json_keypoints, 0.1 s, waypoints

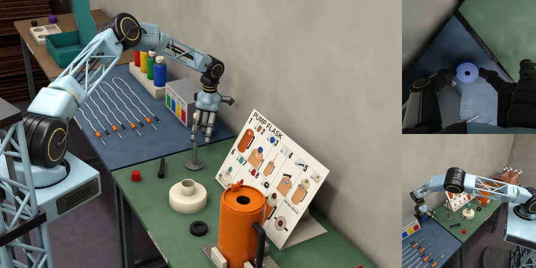R 905 111 775, -1 -1 -100, -91 -41 2, 45, tips 0 -39 175, 30 114 166, 0 29 177, -30 114 166. Camera -548 -1133 1957, 63 56 -54, 67 -74 2
{"arm": {"points": [906.7, 112.5, 895.0, 934.5, 124.8, 774.5, 875.6, 98.2, 775.5], "thumb": [0.0, -38.7, 175.2], "index": [30.3, 113.5, 166.0], "middle": [0.0, 29.3, 177.5], "ring": [-30.3, 113.5, 166.0]}}

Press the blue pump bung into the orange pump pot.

{"arm": {"points": [903.5, 112.7, 951.2, 925.9, 120.9, 831.0, 880.1, 100.2, 831.5], "thumb": [0.0, -15.2, 168.4], "index": [30.3, 103.5, 172.6], "middle": [0.0, -5.6, 163.5], "ring": [-30.3, 104.5, 172.6]}}
